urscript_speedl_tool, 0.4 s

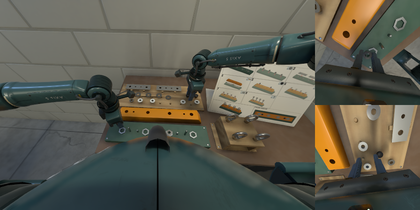R 178 426 399, 0 100 -1, -4 1 100, 36. L -169 423 230, 0 100 0, 39 0 -92, 25. Base. Head 0 52. Camera 1332, 0 79 62, 100 0 0

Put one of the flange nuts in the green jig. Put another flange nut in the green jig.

speedl(in_tool([-0.105, 0.156, 0.013, 0.01, 0.02, 0.22]), a=5) # right
rq_move(172) # right
speedl(in_tool([-0.008, 0.040, 0.015, 0.01, 0.00, -0.11]), a=5) # left
rq_move(217) # left
set_base([0.000, 0.000, 0.000])
set_head([0.00, 0.00])
